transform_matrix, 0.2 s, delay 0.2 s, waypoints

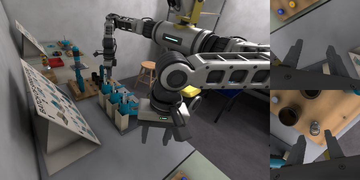R 311 -271 75, 0 0 -100, -61 -79 0, 38. L 468 290 184, 0 0 -100, 76 -65 0, 48. Base. Camera 672 426 497, -54 -63 -56, -80 60 8
right matrix: 0.795 -0.607 0.000 0.311 -0.607 -0.795 0.004 -0.271 -0.003 -0.003 -1.000 0.075; gripper: 0.038
left matrix: 0.647 0.762 -0.002 0.468 0.762 -0.647 -0.002 0.290 -0.003 0.000 -1.000 0.184; gripper: 0.048
base: 0.000 0.000 0.000

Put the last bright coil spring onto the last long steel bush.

right matrix: 0.794 -0.608 0.000 0.312 -0.608 -0.794 0.001 -0.272 -0.001 -0.001 -1.000 0.073
left matrix: 0.647 0.762 -0.002 0.469 0.762 -0.647 -0.001 0.290 -0.003 -0.001 -1.000 0.185
base: -0.001 0.000 0.000
